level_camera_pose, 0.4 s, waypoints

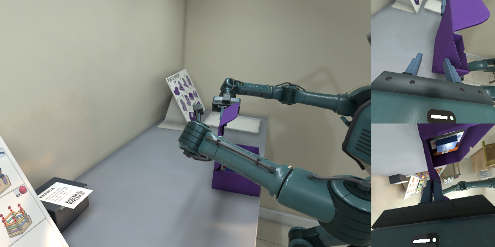R 162 316 889, -19 50 -84, 97 -1 -22, 5. L 80 319 666, 23 50 83, 96 -1 -26, 54. Base. Camera 480, 2 35 94, 100 -5 0
R541579472481550416597499478005 L520580416523550583596499474054 B500500500

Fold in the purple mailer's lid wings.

R540579472479550416597499475001 L527580423524550583596498473054
